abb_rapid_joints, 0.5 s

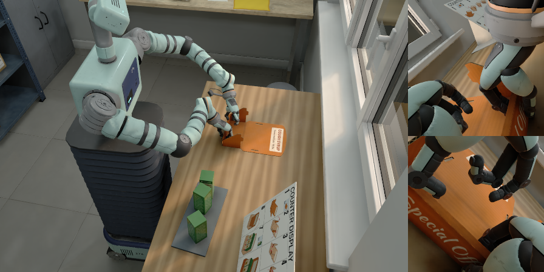R joints 62 6 -76 78 57 -105 128, 441 86 14, -5 1 -100, 99 -15 -5, 4, tips 12 35 103, 18 51 103, 3 53 103. L joints 40 55 -53 97 99 -40 -8, 471 140 57, -3 -29 -96, -62 76 -21, 32, tips 13 -9 91, 13 -69 91, 5 -37 62. Torso joints 323. Base. Camera 521 -1026 1161, -11 69 -71, 99 13 -2
T_ROB_R: MoveAbsJ [62.3,5.7,-76.2,78.3,56.7,-104.6,128.2], vmax, fine, tool0;
T_ROB_R: g_MoveTo 4.4;
T_ROB_R: Set_thumb [12.3,35.1,103.1];
T_ROB_R: Set_index [17.5,51.0,103.3];
T_ROB_R: Set_middle [2.9,53.0,103.4];
T_ROB_L: MoveAbsJ [40.4,54.9,-53.3,97.0,98.8,-39.9,-7.6], vmax, fine, tool0;
T_ROB_L: g_MoveTo 31.7;
T_ROB_L: Set_thumb [12.6,-8.7,91.0];
T_ROB_L: Set_index [12.9,-69.4,91.5];
T_ROB_L: Set_middle [5.5,-36.5,62.2];
Set_torso [323.0];
Set_base [0.0,0.0,0.0];

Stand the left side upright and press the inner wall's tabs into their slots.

T_ROB_R: MoveAbsJ [62.2,5.3,-76.5,77.3,56.4,-103.6,127.6], vmax, fine, tool0;
T_ROB_R: g_MoveTo 0.0;
T_ROB_R: Set_thumb [16.4,54.3,93.9];
T_ROB_R: Set_index [17.4,43.7,101.1];
T_ROB_R: Set_middle [3.1,50.1,102.6];
T_ROB_L: MoveAbsJ [39.3,53.0,-53.4,94.1,99.4,-39.3,-11.0], vmax, fine, tool0;
T_ROB_L: g_MoveTo 31.4;
T_ROB_L: Set_thumb [11.7,-9.2,91.0];
T_ROB_L: Set_index [12.3,-69.3,91.4];
T_ROB_L: Set_middle [5.5,-36.6,62.3];
Set_base [0.0,-0.1,0.0];
